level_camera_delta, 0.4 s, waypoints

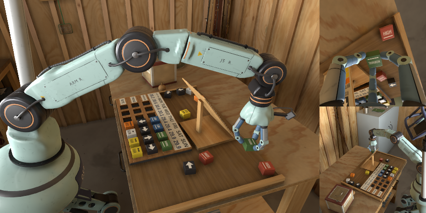R 280 489 549, 1 100 1, -72 1 -70, 39, tips 0 -28 147, 24 14 147, -24 14 147. Base. Camera 586, -2 53 85, 100 4 0

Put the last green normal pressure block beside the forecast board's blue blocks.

R412493458499439500485t500504499i495497498m506497498 B500500500
